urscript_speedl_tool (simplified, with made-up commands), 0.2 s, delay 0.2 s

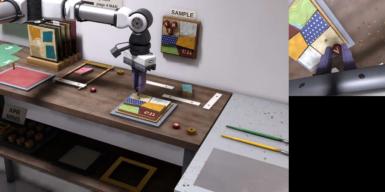R 5 538 1155, 1 100 -1, -64 2 77, 21. Camera 592, 2 44 90, 100 -5 0

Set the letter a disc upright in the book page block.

speedl(in_tool([0.003, 0.003, 0.008, 0.00, 0.00, 0.03]), a=5)
rq_move(254)
